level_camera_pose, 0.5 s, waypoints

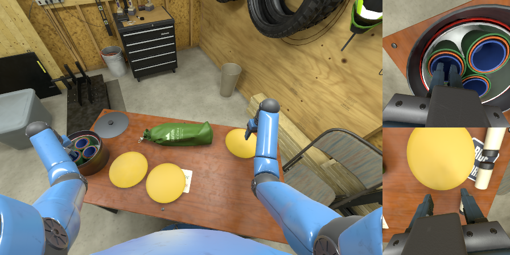R 322 721 464, 0 100 0, 100 0 5, 56. L -607 759 374, 0 100 0, 64 0 76, 13. Base. Head 0 54. Camera 875, 0 81 59, 100 0 0
R581680366500600500600500505056 L348690344500600500564500576013 B500500500 E500500

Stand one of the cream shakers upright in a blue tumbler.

R606694364500600500599500486056 L348678344499600500564500576053
